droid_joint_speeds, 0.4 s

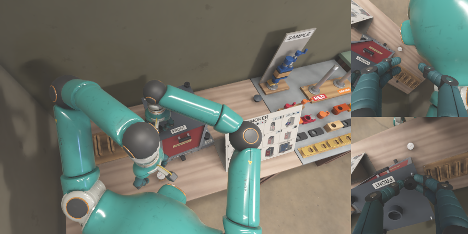R joints 127 23 -68 81 111 -100 -20, 377 115 377, 0 -1 -100, -34 94 -1, 19, tips 0 -19 145, 12 17 146, -12 18 146. L joints 142 52 -51 118 -34 102 -85, 174 55 503, 0 0 -100, -95 33 0, 35, tips 0 27 146, 12 -25 147, -12 -25 147. Torso joints 452. Base. Camera 36 -58 1109, 48 15 -86, 31 -95 1

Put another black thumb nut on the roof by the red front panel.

[0.01, -0.06, -0.01, -0.08, -0.01, 0.00, -0.02, 0.97, 0.000, -0.006, 0.001, 0.000, 0.005, 0.001, 0.000, 0.005, 0.001, -0.01, 0.01, 0.00, 0.01, 0.00, 0.00, 0.00, 0.72, 0.000, 0.000, 0.000, 0.000, 0.000, 0.000, 0.000, 0.000, 0.000, 0.001, 0.000, 0.000, 0.000]
